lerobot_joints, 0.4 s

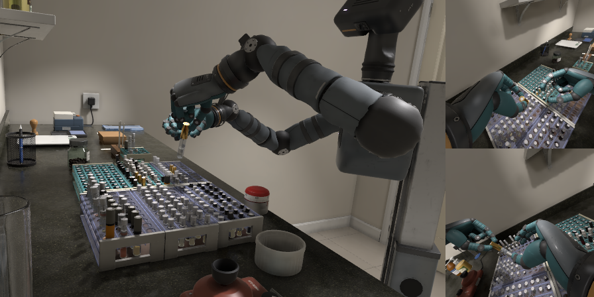R joints 55 6 -49 88 -113 40 -126, 470 205 194, -27 90 -34, 93 33 14, 28, tips 15 25 124, 24 68 126, 6 68 125, -10 40 66, -22 39 60. L joints 70 91 -45 124 81 -63 64, 437 280 223, 27 -40 -87, -93 -33 -14, 3, tips 15 -33 124, 16 -58 125, 6 -45 63, -11 -42 56, -22 -42 50. Torso joints 731. Camera 153 969 332, 27 -94 -20, -95 -29 8
{"right_j1.pos": 54.8, "right_j2.pos": 6.2, "right_j3.pos": -49.2, "right_j4.pos": 87.6, "right_j5.pos": -113.1, "right_j6.pos": 39.8, "right_j7.pos": -125.6, "right_grip.pos": 29, "right_thumb_x.pos": 14.6, "right_thumb_y.pos": 25.3, "right_thumb_z.pos": 124.2, "right_index_x.pos": 23.6, "right_index_y.pos": 68.4, "right_index_z.pos": 125.6, "right_middle_x.pos": 5.9, "right_middle_y.pos": 68.2, "right_middle_z.pos": 125.3, "right_ring_x.pos": -10.1, "right_ring_y.pos": 40.0, "right_ring_z.pos": 66.2, "right_little_x.pos": -21.8, "right_little_y.pos": 39.2, "right_little_z.pos": 60.0, "left_j1.pos": 69.9, "left_j2.pos": 91.3, "left_j3.pos": -45.4, "left_j4.pos": 123.7, "left_j5.pos": 81.2, "left_j6.pos": -62.7, "left_j7.pos": 64.2, "left_grip.pos": 3, "left_thumb_x.pos": 15.2, "left_thumb_y.pos": -33.1, "left_thumb_z.pos": 124.1, "left_index_x.pos": 15.9, "left_index_y.pos": -57.6, "left_index_z.pos": 125.2, "left_middle_x.pos": 6.5, "left_middle_y.pos": -44.9, "left_middle_z.pos": 62.7, "left_ring_x.pos": -10.5, "left_ring_y.pos": -42.5, "left_ring_z.pos": 56.0, "left_little_x.pos": -22.0, "left_little_y.pos": -41.8, "left_little_z.pos": 50.5, "t1.pos": 731.2}

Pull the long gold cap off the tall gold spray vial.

{"right_j1.pos": 52.8, "right_j2.pos": 0.4, "right_j3.pos": -52.5, "right_j4.pos": 84.6, "right_j5.pos": -120.2, "right_j6.pos": 36.0, "right_j7.pos": -122.5, "right_grip.pos": 29, "right_thumb_x.pos": 14.7, "right_thumb_y.pos": 24.9, "right_thumb_z.pos": 124.3, "right_index_x.pos": 23.5, "right_index_y.pos": 68.5, "right_index_z.pos": 124.9, "right_middle_x.pos": 5.9, "right_middle_y.pos": 68.4, "right_middle_z.pos": 125.4, "right_ring_x.pos": -10.2, "right_ring_y.pos": 40.0, "right_ring_z.pos": 66.2, "right_little_x.pos": -21.3, "right_little_y.pos": 38.4, "right_little_z.pos": 59.5, "left_j1.pos": 70.0, "left_j2.pos": 91.2, "left_j3.pos": -45.4, "left_j4.pos": 123.8, "left_j5.pos": 81.1, "left_j6.pos": -62.9, "left_j7.pos": 64.3, "left_grip.pos": 0, "left_thumb_x.pos": 16.3, "left_thumb_y.pos": -43.7, "left_thumb_z.pos": 121.1, "left_index_x.pos": 17.9, "left_index_y.pos": -47.7, "left_index_z.pos": 121.8, "left_middle_x.pos": 6.4, "left_middle_y.pos": -44.8, "left_middle_z.pos": 62.5, "left_ring_x.pos": -10.3, "left_ring_y.pos": -42.3, "left_ring_z.pos": 56.1, "left_little_x.pos": -21.5, "left_little_y.pos": -41.4, "left_little_z.pos": 51.0, "t1.pos": 731.2}
